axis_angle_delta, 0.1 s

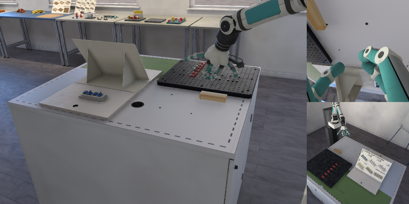R 622 -200 194, 39 -15 -91, 72 67 19, 150, tips 0 -118 127, 14 -4 146, 9 12 147, -69 95 130, -29 -9 146. Base. Camera 166 807 624, 54 -71 -45, -81 -59 -4

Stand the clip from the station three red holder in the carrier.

position: 0.1 0.0 0.0; rotation: -0.69 0.61 0.39 0.1; gripper: 15.1; thumb: 0.0 0.0 0.0; index: 0.0 0.0 0.0; middle: 0.0 0.0 0.0; ring: 0.0 0.0 -0.1; little: 0.0 0.0 0.0
base: 0.3 -3.3 0.6
